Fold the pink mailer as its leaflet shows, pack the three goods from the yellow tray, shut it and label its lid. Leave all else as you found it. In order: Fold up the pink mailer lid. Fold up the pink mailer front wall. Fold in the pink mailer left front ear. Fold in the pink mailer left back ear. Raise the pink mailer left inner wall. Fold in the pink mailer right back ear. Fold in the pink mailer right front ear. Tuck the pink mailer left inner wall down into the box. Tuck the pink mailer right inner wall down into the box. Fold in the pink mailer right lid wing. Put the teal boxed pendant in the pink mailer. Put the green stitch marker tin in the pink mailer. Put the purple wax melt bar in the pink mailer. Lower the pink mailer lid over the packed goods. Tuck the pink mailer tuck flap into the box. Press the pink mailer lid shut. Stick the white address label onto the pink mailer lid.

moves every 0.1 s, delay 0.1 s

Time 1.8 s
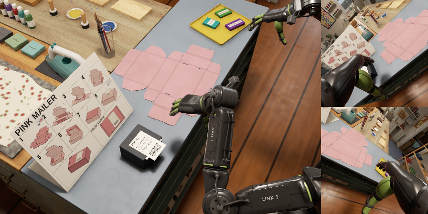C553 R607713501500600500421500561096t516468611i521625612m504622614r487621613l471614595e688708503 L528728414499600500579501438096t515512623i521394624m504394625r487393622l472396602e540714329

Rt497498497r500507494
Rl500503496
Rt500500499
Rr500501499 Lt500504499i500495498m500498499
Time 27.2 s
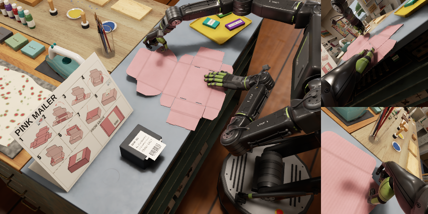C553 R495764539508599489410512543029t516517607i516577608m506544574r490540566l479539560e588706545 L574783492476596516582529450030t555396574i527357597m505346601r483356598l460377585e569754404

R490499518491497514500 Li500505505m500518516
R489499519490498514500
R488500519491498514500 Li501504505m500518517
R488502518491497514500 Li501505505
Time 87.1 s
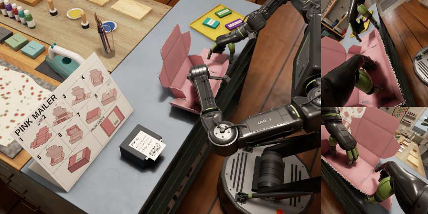C553 R565759518483596477403488521058t515496624i515596625m506543574r490540566l479539560e648715582 L545769479498600495478494403060t515491625i521415625m504416625r487415621l474417611e550717384

R479509507498509492500 Lm499490502
R480512502499504494500
R484513499499500496500t500503501
R488513496499498496500
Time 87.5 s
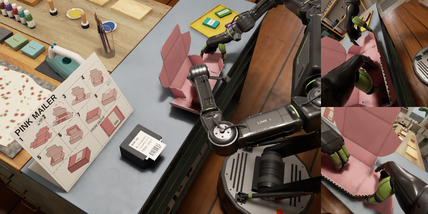C553 R558763520490597476404497529059t515496624i515596625m506543574r490540566l479539560e641717580 L545769479498600495478494403060t515491625i521415625m504416625r487415621l474416611e550717383

R490509489501502497500
R490504481503506499500t501503500e471510488 Li501504501
R490502477504509499500t501502500
R490501476503509499500
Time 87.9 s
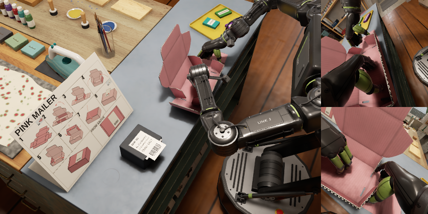C553 R553766514492597479406500535056t513499624i515596625m506543574r490540566l479539560e628722575 L545769479498600495478495403060t515491625i521415625m504416625r487415621l474416611e550717383

R490503474502505500500t503501500
R489503475501502500500t505500500
R492503482t505499500
R496501490t503498500 Li500504501
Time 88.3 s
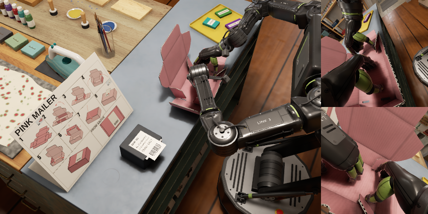C553 R549767504492598481408500540054t515501624i515595625m506543574r490540566l479539560e618727568 L545769479498600495478495403061t515491625i522415626m504415625r487415621l474416611e550717383

R499501496t502497500
R500500501 Li500505500m499490502
R505498513t501497500 Lm499491502
R510495524500499500500
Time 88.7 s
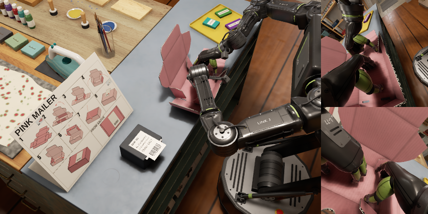C553 R549768504492598481408500540056t517499625i515595625m506543574r490540566l479539560e617727567 L545769479498600495478495403061t515491625i521415626m504415625r487415621l474416611e550717383

R512496527498496500500t499498500i499501500e530485521
R511498524497493501500
R509498522497491501500t498499500 Li499505500
R509497522497491501500t498501500
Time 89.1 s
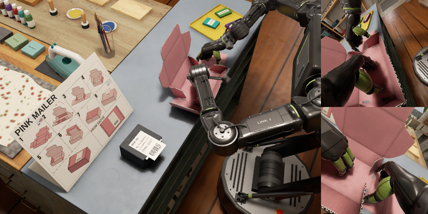C553 R554766516493597477405500531059t516496624i515596625m506543574r490540566l479539560e633721577 L545769479498600495478495403060t515491625i521416625m504415625r487415621l474416611e550717383

R508496520
R507495516499498500500
R504496511
R501498506
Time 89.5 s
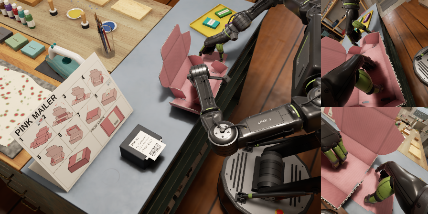C553 R557764523493597475404500526057t515498625i514596625m506543574r490540566l479539560e641717580 L545769479498600495478495403060t515491625i521416625m503416625r487415621l474416611e550717383

Lm500491503
R499500501
Lm501491503
Lm501490502
hold
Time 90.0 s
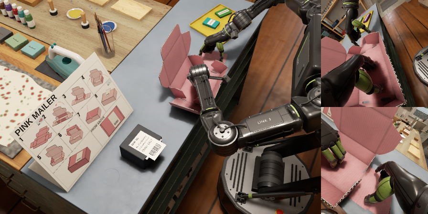C553 R558764524493597475404500526057t515498625i514596625m506543574r490540566l479539560e642716581 L545769479498600495478495403060t515491625i521416625m504416625r487415621l473416611e550717384

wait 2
Rt500498500i500503500
Rt500494499i500506499
Rt500492499i501508499
Rt501492499i501506499
Rt500495499
hold
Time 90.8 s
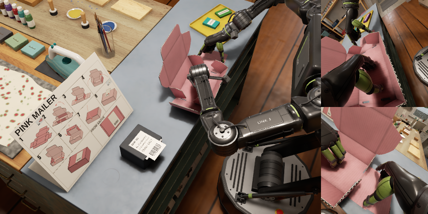C553 R558764524493597475404500526072t515488623i515605624m506543574r490540566l479539560e642716581 L545769479498600495478495403060t515491625i521416625m504416625r487415621l473416611e550717384

hold
Lm501490503
R500497500496501501500 L501512495
R499494500490502503500 L501507495
R499491500486502505500 L502502495i499504500m501491502
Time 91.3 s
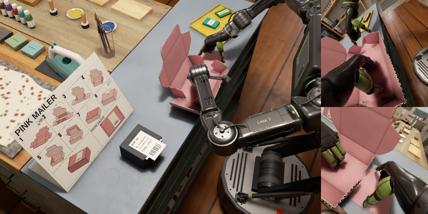C553 R558763524491595471404500527072t515487623i515604624m506543574r490540566l479539560e643716581 L545769479498600494478494403059t515491625i521418626m504414625r487415621l473416611e550717384

R500490500484503506500 L502498496i500499500
R501489500483503506500 L503484497i500496500m501494501
R501489499483503506500 L506464498i501496500m501497501
R501488498484503506500 L500454490501501504500t500510500i501487500m500496499r500490500l499488496
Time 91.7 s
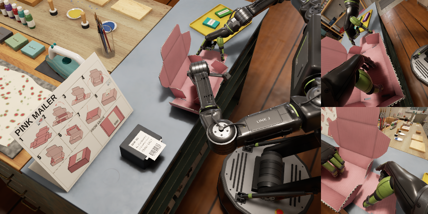C553 R557759523482585450405499531072t515487623i515604624m506543574r490540566l479539560e652714582 L546764477498600491478491403064t515491625i520417626m505407627r487415621l473416611e549715384

R501488497484503506500 L487460476506502509500m499498498e504480472
R500489496484503506500 L477469464510503512500m499499498
R500489495484503506500 L473476458511503513500
R500490495484503506500 L473483455511503514500
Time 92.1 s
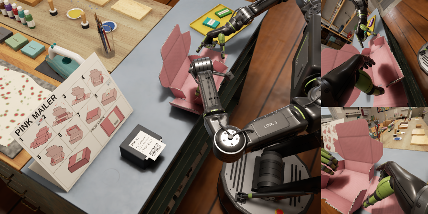C553 R556754522472568432407498536072t515487623i515604624m506543574r490540566l479539560e658712583 L538748467484599502476498403080t515500625i521406626m504405626r487405621l473405607e551707372

R499492496484503506500 L473488455510503514500
R499494495484503506500 L473492454510503514500
R499495494484502506500 L473497454510503514500e533500459
R499496492484502506500 L473504454510503514500
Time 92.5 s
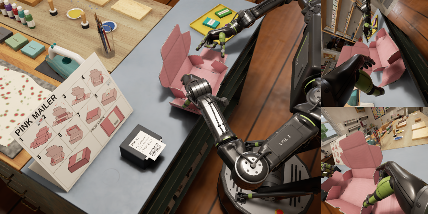C553 R555749519463544418409499540072t515487623i515604624m506543574r490540566l479539560e662715582 L524743445462590520470509405080t515501625i521406626m504405625r487405621l473405607e567708347

R497498491484503506500 L473512455509504515500
R496501491485503505500 L476522462508504514500
R496503492486502505500 L481530472507503512500
R497503494489502504500 L487529482505502509500
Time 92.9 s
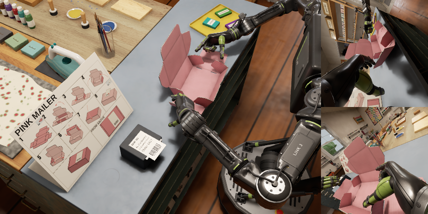C553 R553749515458521412410501543072t515487623i515604624m506543574r490540566l479539560e664729577 L513751430447578534463515409080t515501625i521406626m504405625r487405621l473405607e578712337

R498502496493502502500 L492519491503501506500
R499500498497501501500 L497508496501501504500
R501499499499500501500
L501500500
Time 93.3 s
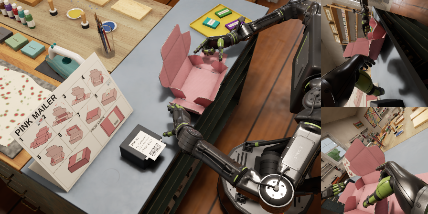C553 R552749514456514411411502545072t515487623i515604624m506543574r490540566l479539560e665734575 L510757427443573537460515410080t515501625i521406626m504405625r487405621l473405607e579714337

R501500500
hold
hold
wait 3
R503498499 L502498501
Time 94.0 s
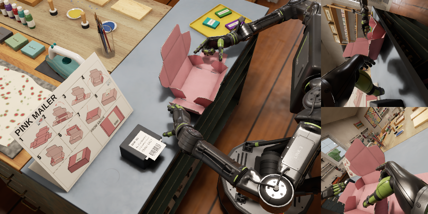C553 R552749514456514411411502545072t515487623i515604624m506543574r490540566l479539560e665734574 L510757427443573537460515409080t515501625i521406626m504405625r487405621l473405607e579714337

hold
R502499500
hold
hold
R501505501500501500500
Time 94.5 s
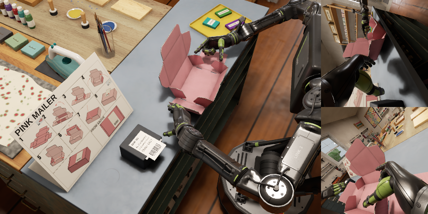C553 R553749514456514411411502545072t515487623i515604624m506543574r490540566l479539560e665734574 L510757428443573537460515409080t515501625i521406626m504405625r487405621l473405607e579714337

R501511502
R501512500
R500510498
R500509498
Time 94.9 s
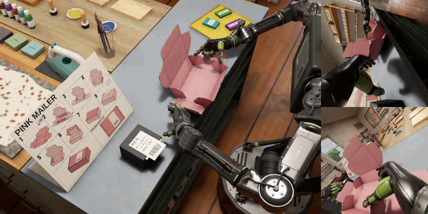C553 R553753514455514412411501545072t515487623i516604624m506543574r490540566l479539560e665736573 L510757428443573537460515409080t515501625i521406626m504405625r487405621l473405607e579714337

R500510498
Ri497502499
R501507500i497502499
Ri495502499
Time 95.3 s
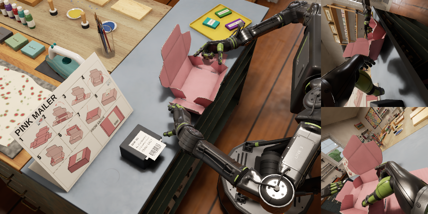C553 R552755513455513412411500545072t518488623i520605624m506543574r490540566l479539560e665738572 L510757427443573537460515409080t515501625i521406626m504405625r487405621l473405607e579714337

Rt495500500
Ri493501499
Rt494500500
Rt493500500i492500499 L500500501
Ri492500499 L499500501
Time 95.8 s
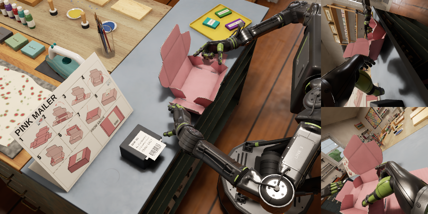C553 R552755513455513412411500545072t518488623i520606624m506543574r490540566l479539560e665738572 L510757428443573537460515410080t515501625i521406626m504405625r487405621l473405607e579714337

Rt492500499i491500499
Ri491499499
Ri490499499
Ri490499499
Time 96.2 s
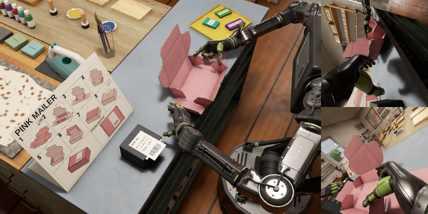C553 R552754513455513412411500545072t515488623i517606624m506543574r490540566l479539560e665738572 L510757428443573537460515410080t515501625i521406626m504405625r487405621l473405607e579714337

Rt498514501i496488501 L502500506501500500500t500497500i500501500m500501500r500501500
Rt500514502i498488502 L506500515t500492501i499504501m500502500
R501509502t500513501i498487501 L509500522501500499500t500498500i500501500m500501500l499500500
R501508502i497488500 L509500524502500499500t500502500l499500500
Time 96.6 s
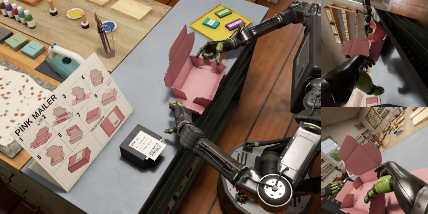C553 R553755513455514412411500545052t515501624i518592626m506543574r490540566l479539560e665739572 L512757433444573538460517410073t515496625i521408626m504407625r487406621l472405607e578715338

R500507501i496490499 L509499524502501499500t500501500m500501500r500501500l500501500e491500507
R500507501i497491499 L510498523502501499500t500494500i500502500m500502500e491499507
Rt496500498i497489500 L509497523t500488500i499505501m500503500r500502500l501500500
R501507500t494508499i498489500 L510495522502500499500t500482500i499509501m500505500l500498499
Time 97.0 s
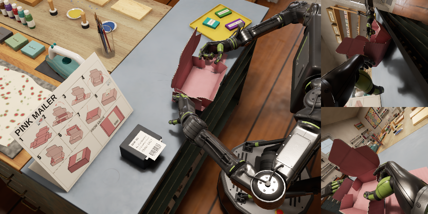C553 R552756514455513412411501545039t522506625i517576626m506543574r490540566l479539560e665738572 L517757443445573541460520411068t515492625i521409626m504409625r487407621l473409609e574716341

R501507500t493510500i498494500 L510492522503500499500t500489499i500507500m500504499r500503500l499499500
R502507500t493510500i499495500 L510492522503500499500t500509499i500499499m500499500
Rt493511500 L509493521503500499500t500512499i500497499m500499500r500504500l499501500
R502506500t494500499 L510494522504500498500i500495499
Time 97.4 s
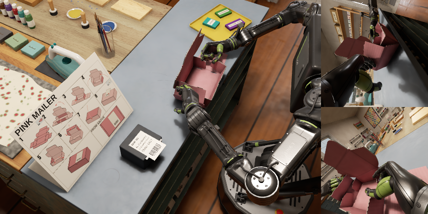C553 R552756514455514412411501545022t521518625i516567626m506543574r490540566l479539560e665738572 L520754451446572543460524411059t515488625i521416626m504412625r487409621l472409608e572716344

R501506500t495507498i500492498m500500499r500500499l500500499 L511496523505500498500t500501500i501498499m500503500r500504500l500503501
R501506500t496513496i501486495m500500497r500500497l501500497 L510497523505500498500r500502500
R502507499t496513497 L510498522506500497500t500497500i501501500m500501500r500504500l500504500
Rt496507498i500495498m500500497r500500497 L511500522506500497500t500490500i500503501m500502500
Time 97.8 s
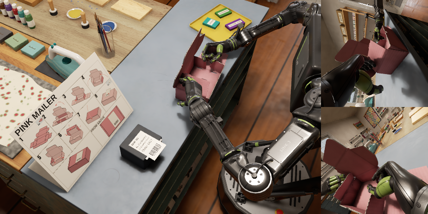C553 R553758514455514412411502545003t520531622i517555622m506543572r490540564l479539558e665739572 L524752461448570548462531413062t515492624i521417625m504414625r488413621l472412609e569718348

R501503500t496499501i499504502m500500497r500500497l501500497 L509502517505500498500t500485499i500506500m500503499
R501502500t497494502i499508503m500500497 L505502509t499500500i500497500m500503500
Rt497493502i499509503m500500497r500500497 L502501503t500505500i501494500
R501503500i499510503m500500497r500501498l500501498 L501501501i501491501
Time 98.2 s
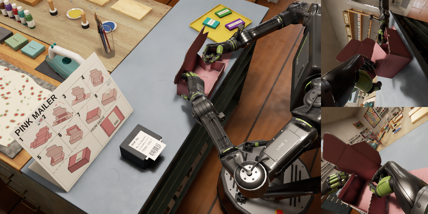C553 R553758513455514412411502545000t519534622i517554622m506543569r490540561l479539555e665739571 L527752467450569553463538415050t515484624i520422625m504416625r488416621l472414609e567721351

Rt497494501m500501499l500501499 L501501501i502493500
R501504501i498507502m500500501r500501500l500501501 L501502501i502495500e498498502
R502505501t496494501i498507501m500500503r500500502l500500502 L501502502i502496500e498498501
R502506501m500500503r500500503l500500503 Le499499501
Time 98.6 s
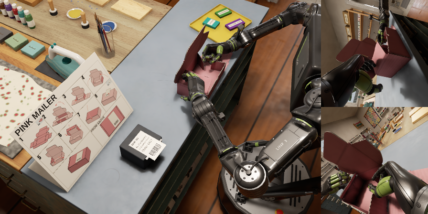C553 R553758513456514412411501545005t519532623i517559624m506544568r490541560l479540554e665739571 L527753467450569553462538415058t515489624i521416625m504417625r488416621l472414609e566721351

Rm500500503 L502502502500500500500t500496500i500501500m500501500r500502500l500501500
R502507502r500500502 L502504503501500500500t500492500i500505500m500502500
Rt495494501i498506501m500500502r500500502l500499501 L502506504501500499500t500487499i500507500m500503500r500503500l500503500
Rl500499501 L501506504501500499500t501482497i500511499m500506499
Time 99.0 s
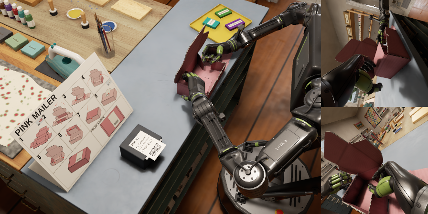C553 R553758513456513411411501545005t520531623i517560624m506543571r490541563l479540557e665740571 L528754468450568554463539416052t515484624i520417625m504418625r488418621l472415609e566721352

Rm500500502 L501507503t501487498m500506499r500504500l500504500
Rl500500501 L500510502498500501500t500508501i501502500m500502500
Ri498506502 L500512502495500502500t499511502i501503501m500502501r500504500l500504500
Rr500500501 L500512502495500502500i502503501m500501501
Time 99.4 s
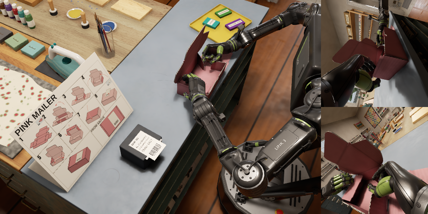C553 R553758513456513411411501545006t521531623i517560624m506543573r490541564l478539558e665740571 L529757470450568553462538416043t515479624i520421625m504423625r488422621l472420609e566722353

L500513501495500501500t500499500i501500500m500505500r500505500l500505500
L499512499496500501500t500496500i501502500m500500499
L498512497496500501500t500493499i501503499m500500499
L498513496496500501500i501505500e499499500
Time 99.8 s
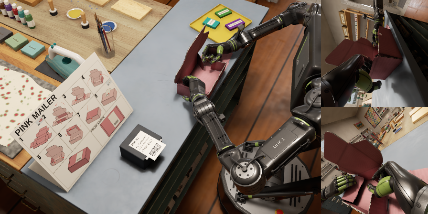C553 R553758513456513411411501545006t521531623i517560624m506543573r490541565l478539558e665740571 L529761470449569551461534414042t515478624i520419625m504422625r488426621l472425609e565723354

L497512495t500496499e499498500
L496511492t500496500i500506500m500504500r500501500
L495511491t500496500
L494511490t500496499i500507499r501502500
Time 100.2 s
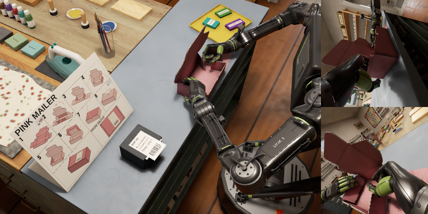C553 R553758513456513411411501545005t521532623i517559624m506543573r490541565l478539558e665740571 L529762470448569551460533414038t515472623i520419625m503420625r487421622l472425609e565722354

L493512489498499500500t500496499i500508499m501507499r501502500
L492514489498499501500t500496499i500510499r501502499
L492515490498500502500t500496499r501502499
L492516490499501503500t501496499i501511499m501510499r501502499
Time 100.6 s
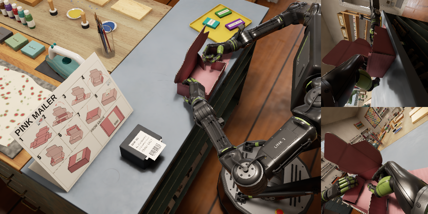C553 R553758513456513411411501545004t521532623i517559624m506543573r490541565l478539558e665740571 L528764469447567552458533415036t516468622i520418625m503417626r487416622l472425609e566724354

L492517489499501503500t501496499i501512499m501511499
L491517489499500502500t501496499i501513499r501503500
L492515490499500502500i500512499m501511498
L493515491t500497499r500503500
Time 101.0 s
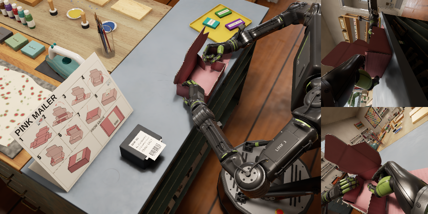C553 R554758513456513411411501545004t521532623i517558624m506543573r490541565l478539558e665740571 L528765469446564555455533417029t516463621i520421625m504419626r488416621l472425609e569729353

hold
hold
hold
hold
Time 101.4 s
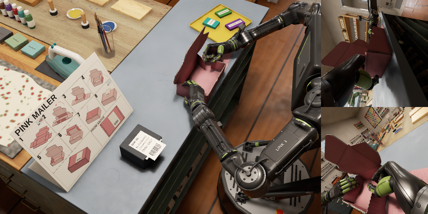C553 R554758513456513411411501545003t521532623i517557623m506543573r490541565l478539558e665740571 L527766468446565553456533416024t516462620i520424624m504422625r488417621l472425609e569728353

Lr500503500
hold
Li501506500
Lm500505499r500503500
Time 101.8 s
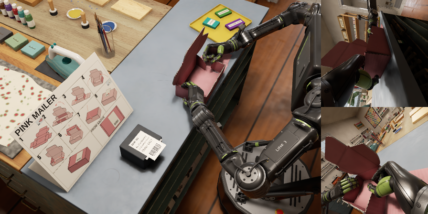C553 R554758513456513411411501545004t521532623i517556623m506543573r490541565l478539558e665739571 L527766468446565553456532416022t516462620i520426624m504424625r488419621l472425609e568728353

hold
hold
hold
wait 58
L495509497499503501500t500504501i501503500m500503499
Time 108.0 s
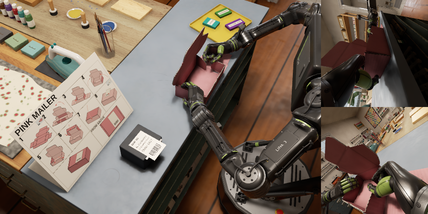C553 R554758513456513411411501545004t521531623i517556623m506543573r490541565l478539558e665739571 L527766468446565553456532416021t516461620i520427624m504424625r487420621l472425609e568728353

L495507499498505499500t499508502i501500500m500502500
L495505500498505498500t500502501i500503500m500503500r500502500
L494504502498505498500t500501501i500502500m500502500r500502500e496502506
L495502503498505498500t500497499i500504500m500503499r500502500
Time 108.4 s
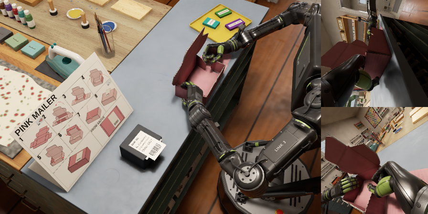C553 R553758513456513411411501545004t521531623i517556623m506543573r490541565l478539558e665739571 L527766468451568554453532417025t516466622i521426625m504426625r487421621l471426609e568729354

L496501503498505498500t500501500i500502500m500501499r500502500
L497501503499504498500t500498499i500503500m500502499r500502500
Lt500497499i500503500r500502500
Lt501492498i500508499m500507500r500502500l502501500
